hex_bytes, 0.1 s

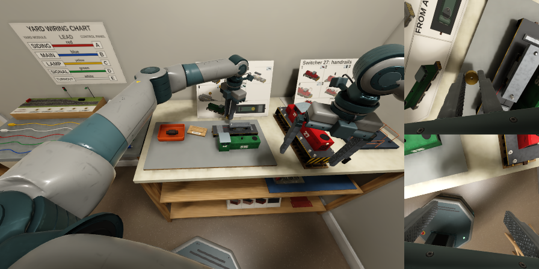R 324 370 261, 0 100 0, 94 0 -33, 128. L 141 497 605, 0 100 0, 54 0 -84, 24. Camera 563, 0 73 68, 100 0 0

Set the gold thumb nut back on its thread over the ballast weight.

8008008008008008000007FE80879D8037FF617FF3
